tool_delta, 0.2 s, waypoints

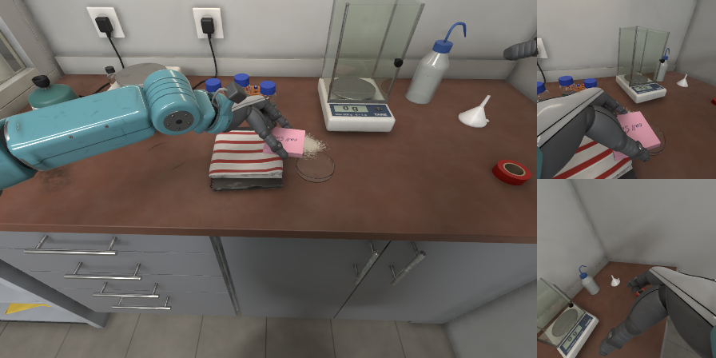R 318 113 284, -25 58 77, 97 18 18, 96, tips 15 -12 123, 21 106 124, 4 106 125. L 30 314 397, 71 69 -12, -16 0 -99, 50, tips 16 -3 127, 15 -91 128, 6 -45 63. Camera 1309, 0 74 67, 100 0 0

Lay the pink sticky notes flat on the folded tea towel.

L433473454510500490485t500491501i500509501m500500500
